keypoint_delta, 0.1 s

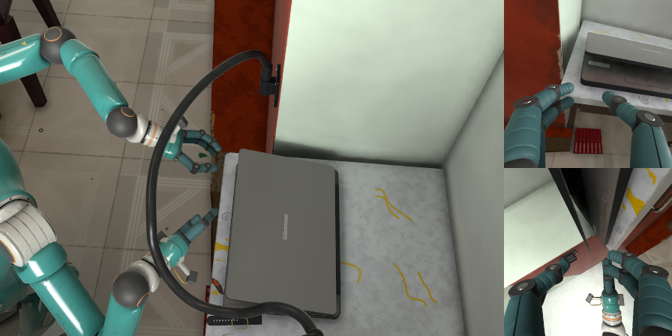R -54 1179 648, 58 19 79, -46 88 12, 52, tips 0 -35 146, 12 36 147, -12 34 147. L -45 1227 843, 88 46 -9, -3 -13 -99, 40, tips 0 29 146, 12 -28 146, -12 -28 147. Camera 2032, 3 83 55, 100 -4 0

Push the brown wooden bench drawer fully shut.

R524488534518521479526510474t500503500i500495500m500497500 L517494500502501504500496514t500500500i500501501m500500500
